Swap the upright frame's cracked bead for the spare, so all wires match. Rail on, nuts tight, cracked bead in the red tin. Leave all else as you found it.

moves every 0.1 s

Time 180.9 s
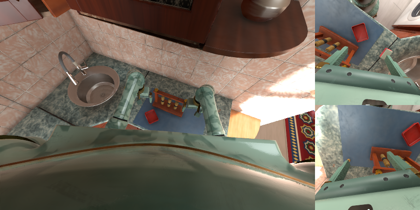C564 R555663319500600501400500507110e563613246 L473655331501600500400501506110e450610264

hold
Le495500502
Le487500505
Le484500506
hold
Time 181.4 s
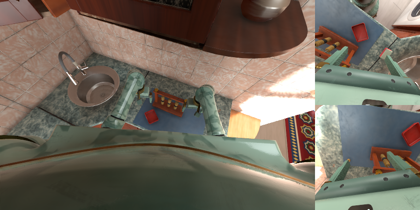C564 R555664319500600501400500507110e563613247 L473655332500600500400500506110e446610266

hold
L500499499
hold
hold
hold
B497503493
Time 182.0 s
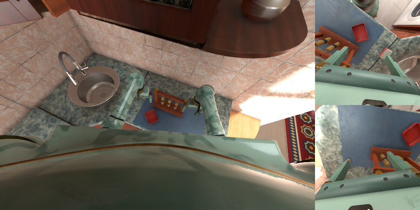C564 R555664319500600501400500507110e563613247 L473655331501600500400501506110e445610266

B491509478
B484516460
B478521447
B476523443
B478521447
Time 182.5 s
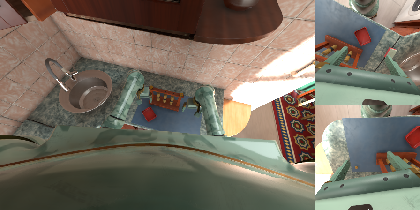C564 R555664319500600501400500507110e563613247 L473655332501600500400501506110e445610267

B483516459
B491509477
R502501503
hold
hold
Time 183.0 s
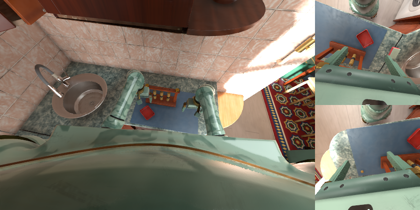C564 R555664319500600501400500507110e563613246 L473655331501600499400501506110e445610265

hold
hold
hold
hold
hold
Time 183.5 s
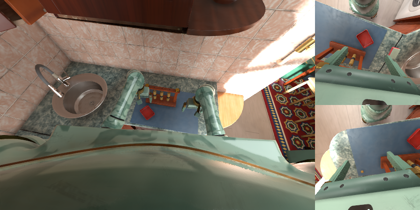C564 R555664319500600501400500507110e563613247 L473655331501600500400501506110e446610266

hold
hold
Le491499504
Le475497511
Le464494518
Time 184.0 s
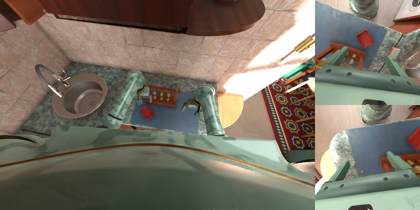C564 R555664319500600501400500507110e563613247 L473655332500600500400500506110e440610268

L499500501e461490522
Le462486525
Le464482526
L499499499e468478527
Le472475527
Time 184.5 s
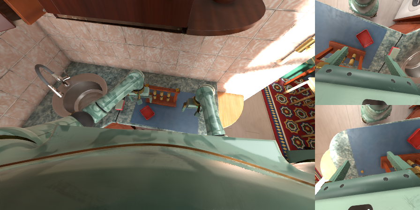C564 R555664319500600501400500507110e563613246 L473655331500600500400500507110e421601281

Le476473528
Le480472527
Le484470527
L500499501e488469526
L499499501500499500500e492468525
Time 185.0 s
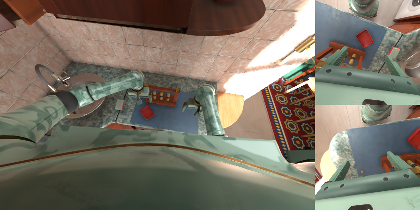C564 R555664319500600501400500507110e563613246 L473655331501600500400501507110e411586296

Le495468523
Le499468522
Le502467522
Le506467521
Le509467519
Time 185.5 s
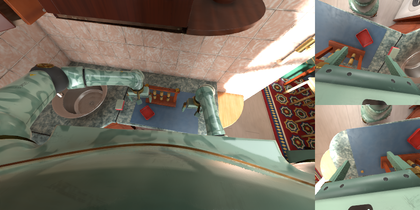C564 R555663319500600501400500507110e563613246 L473655331500600500400500507110e412568308

L501499500e513467518
L500499500e515469516
Le509481509
L500499500
hold
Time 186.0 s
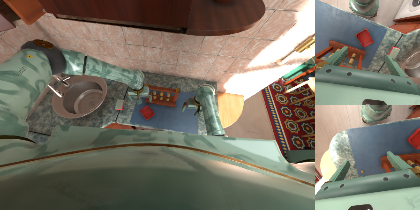C564 R555664319500600501400500507110e563613246 L473655331500600500400500507110e417556314

hold
hold
Re508499501
Re526497504
R500499500e540493508
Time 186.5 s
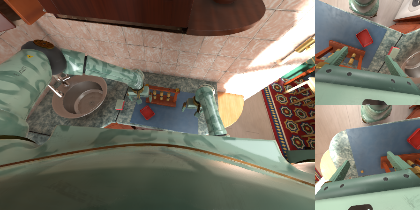C564 R555663319501600501400500507110e568612247 L473655332500600499400500507110e417556314

R501499500e544489511
Re543486514
Re540483516
Re538480519
Re535477521
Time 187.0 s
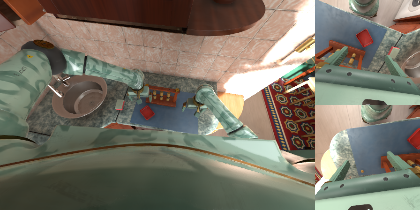C564 R555663319501600501400501506110e590604255 L473655332500600499400500507110e417556314

Re530476522
Re526475522
Re522474523
Re518473523
R500499500e515473523
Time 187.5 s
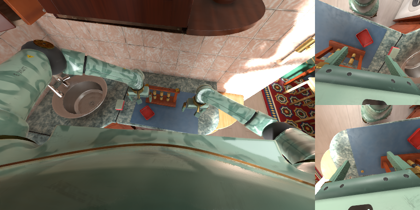C564 R555664319501600501400500506110e603591267 L473655332500600499400500507110e417556314

Re512473523
Re509474523
Re506474523
Re503473523
Re500473523
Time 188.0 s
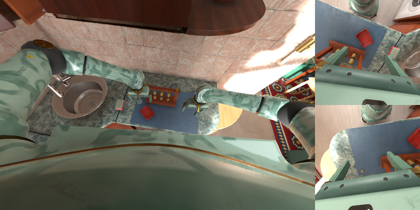C564 R555663319500600501400500506110e607576280 L473655331500600499400500507110e417556314

Re497476521
hold
hold
R500500499500500500500
hold
hold
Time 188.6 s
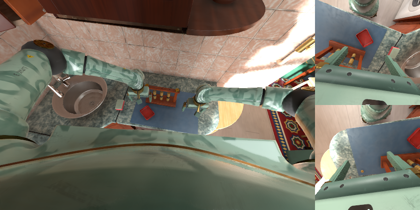C564 R555664319500600501400500506110e607570285 L473655331500600499400500507110e417556314

hold
R500499499
L500499499
Re501500502 Le498500501
hold
Re502503501 Le497502501
Re503504501 Le496502501
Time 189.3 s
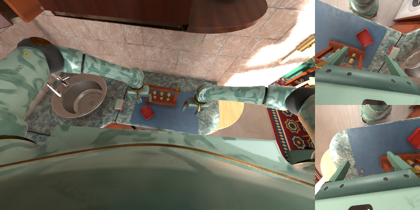C564 R555661319500600501400500506110e607568286 L473652331500600499400500507110e416554315

Re504505501 Le496503501
Re503505501 L500498500e496503501
R500499500e503505500 Le496503501
Re504506500 Le496503501
Re504507501 Le496504501
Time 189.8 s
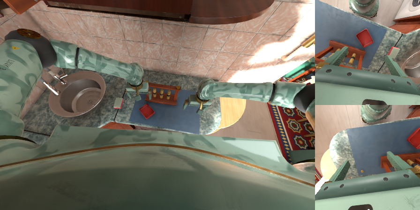C564 R555654319500600501400500506110e610564286 L473645331500600500400500507110e414549315

Re504507501 Le496505501
R500499500e504507500 Le496505500
Re504508500 L500499499500500499500e496505500
Re504508501 Le496505500
Re505509501 L500500499e496507500
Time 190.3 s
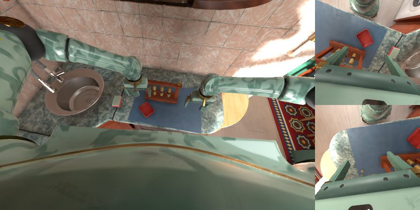C564 R555644319500600501400500506110e612559286 L473636331501600500400501507110e412543315

Re505509500 Le497507500
Re504509500 Le497506500
Re504508501 Le498506500
Re504509501 Le497507500
Re504510500 L500499499e497508499
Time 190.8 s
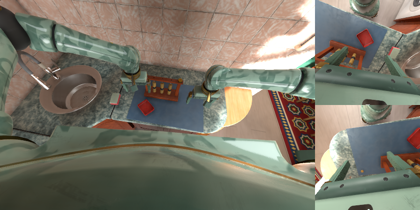C564 R555633318500600501400500507110e615552285 L473624331501600500400501507110e410535315

Re503509500 Le497507499
R499499500e503508501 Le498506499
Re503509501 Le498507499
Re503510500 Le497508499
Re503508500 Le498507499
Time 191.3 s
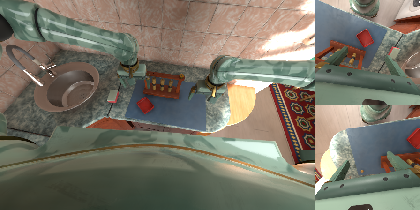C564 R555623318500600501400500507110e616548285 L473615330501600500400501507110e408529314

Re502508501 Le498506499
Re502509501 L500500499e498507499
Re502508500 Le499508498
Re502508500 L500500499e498507498
Re502508500 Le498507498
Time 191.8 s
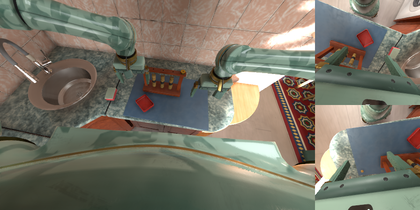C564 R555613317500600501400500507110e618542284 L473604330501600500400501507110e407523312

Re502508501 Le499507498
Re502509501 Le499508498
Re502510501 Le498509498
Re502509500 Le498509498
Re501508501 L501500499e499508498
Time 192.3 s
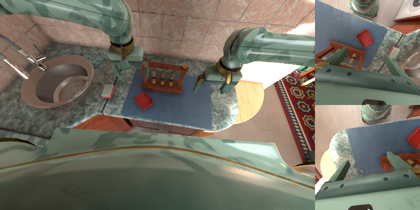C564 R555602316500600501400500507110e619536283 L472593328501600500400501507110e405516309

Re501509501 L501500499e499508498
Re501510501 Le498509498
Re501508501 Le498508498
Re501508501 Le499507498
Re501508501 L500500499e499508498
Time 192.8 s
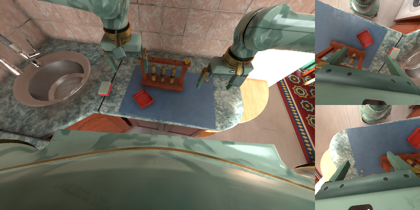C564 R555590314500600501400500507110e619529281 L472582326501600500400501507110e404509306

Re501507501 Le499508498
Re500506501 Le499506498
Re500505501 Le500505499
Re500505501 Le500505499
R500501500
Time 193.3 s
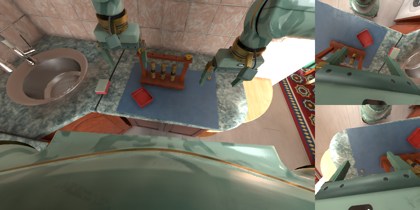C564 R555583312501600501400500507110e620525280 L472575325500600500400500507110e404505304

Re500503500 Le500503499
hold
L500501499
Re500503500 Le500502500
L500501499
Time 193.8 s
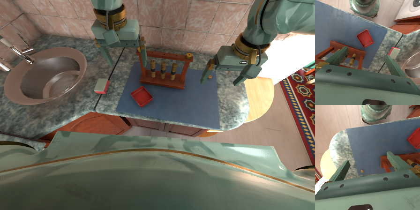C564 R555581312501600501400500507110e620524280 L472572324500600500400500507110e404503303

hold
hold
hold
R498499503500502500460 L500501501500505500460
R496498507500505501460 L500501504500512500460
R494496513500509501460 L501502508500523501460
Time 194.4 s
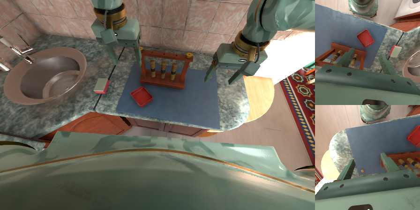C564 R554580313500600501401500510070e619523281 L472572325500600500401500515070e404505303

R492494519500512500478 L501504512500534501478
R490493524499516500500 L502504515500545500500
R488493528500519500500 L502505517500552500500
R486493532500521500500 L502505519500555500500
R485495535500523500500 L502505519501556500500
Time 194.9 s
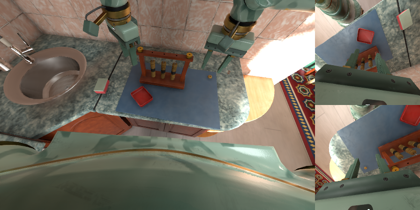C564 R549577325500600500407500537048e610519289 L473574332500600499439501579048e405516309

R484498537500524500500 L503505518501557500500
R484502537501524500500 L502505518501557501500
R485505535501523500500 L502505519500557501500
R486508533500522500500 L503505519500557500500
R487509530501520500500 L503505518500556500500
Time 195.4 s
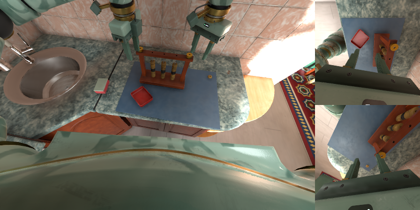C564 R540578347500600499436501576048e594517299 L475577344500600499551501586048e410529313

R489509525501517500500 L502505518501557500500
R492507519501513500500 L502505518501557500500e513526505
R494505514501509500500 L503505518501556500500e515526504
R497503509501506500500 L503505519501557500500e518524504
R498502504500503500500 L503504518501557500500e519522503
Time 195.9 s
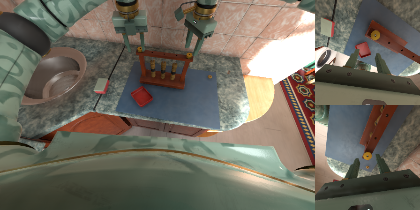C564 R536582357500600500455500589048e584519304 L476580355500600500600500496048e418543315

L503505518500557501500
L503505518500556501500e519512502
L503504517501552500500e515506502
L502503515501547500500e513504501
L501502512501537500500
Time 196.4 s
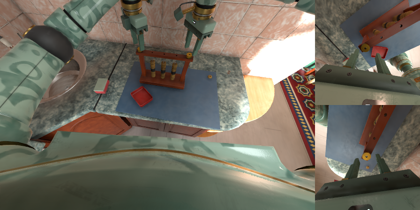C564 R535582358500600499455501589048e584519304 L478583365500600499550499413048e428549317

L501501508501526500500
L501500504500514500500
L501500501500505500500
hold
hold
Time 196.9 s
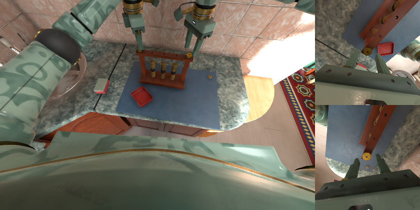C564 R535582358500600499455501589048e584519304 L478584367500600500526500404048e431550317

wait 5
R500499499 L500499499
hold
R500499499
L499499499
hold
R500500499500501500489 L500500499500500500489
R500502499501503501500 L501502499500501500500
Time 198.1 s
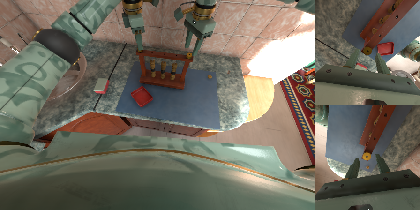C564 R535582357500600499456501590046e584519304 L478584367500600500527500404038e431550317

R501505499501505501500 L500505499
R501509498500508500500 L500510499501501500500
R501512498500510500500 L500513499
R501512498500507500500 L499511499500501500500
R500510499500503500500 L500508499
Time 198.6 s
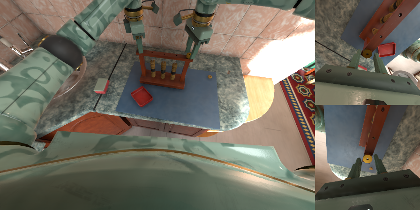C564 R536587357499600500468500595037e585521304 L478589367500600500525500403037e431555316

R500506499500501500500
L500501500
R500500500
R500500500
hold
R500499499500500500463 L500499499500500500463
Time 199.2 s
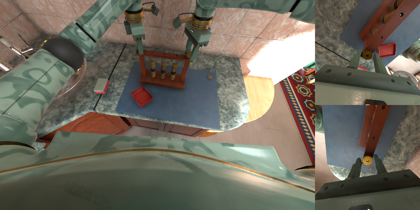C564 R536589357499600500469500595037e585522304 L478590367500600500525500403037e431555316

hold
hold
hold
hold
hold
R500499499500477500500 L500499499500477500500
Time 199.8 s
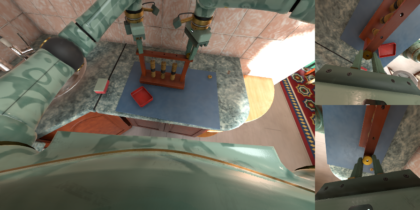C564 R536589357499600500469500595027e585522304 L478590367500600500525500403027e431555316

R500499499501455500500 L500499499500454500500
R500499498501447500500 L500499498501446500500
R500499498501446500500 L500499499501447500500
R500499498500446501500 L500499499500447500500
R500499498500446501500 L499499499500446500500
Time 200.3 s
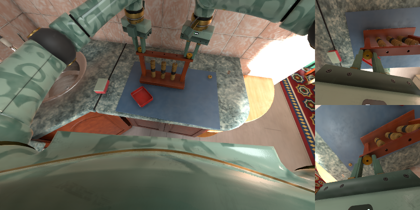C564 R536589357500600500408500540027e586529305 L478590366500600500589500454027e428549316

R500499498500446501500 L499499499501446500500
R501499498501446501500 L499499499501446500500
R501500498501446501500 L499499499500446500500
R501500498500446500500 L499499499500446500500
R501500498500446500500 L499499499500446500500
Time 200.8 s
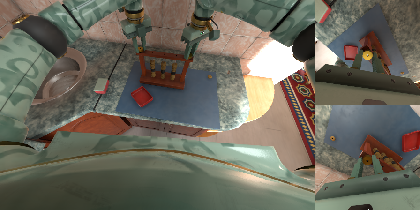C564 R535589357500600500425500434027e587537305 L479590366500600500579500561027e426543317

R501500498500446500500 L499499499501446500500
R502500498500446500500 L499499499501446500500
R502500498500446500500 L498499499500446500500
R502500499500447500500 L498499500500446500500
R502500499501447500500 L498499499500447500500
